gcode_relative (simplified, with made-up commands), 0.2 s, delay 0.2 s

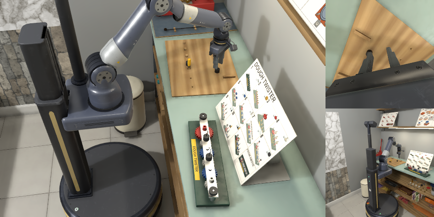R 598 125 106, 0 -1 -100, -70 -71 1, 38. Base. Camera 192 -1176 1162, 7 70 -71, 99 -12 -2

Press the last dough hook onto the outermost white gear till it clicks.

G91 G1 X5.1 Y15.7 Z-2.4 A0.0 B0.6 C-0.8 S37.7
